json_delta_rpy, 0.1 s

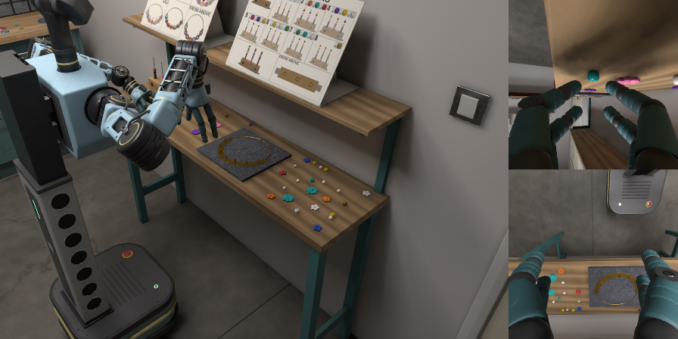R 251 -350 1072, 0 0 -100, 0 100 0, 112, tips 19 -66 131, 19 66 131, -19 66 131, -19 -66 131. L 429 195 839, 28 -79 -55, 94 34 -1, 28, tips 18 22 131, 19 -22 131, -19 -22 131, -19 21 131. Base. Camera -361 -1273 1706, 55 60 -58, 74 -67 1

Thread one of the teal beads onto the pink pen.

{"left": {"position": {"x": -0.8, "y": -0.8, "z": -2.8}, "grip": 0.24}}
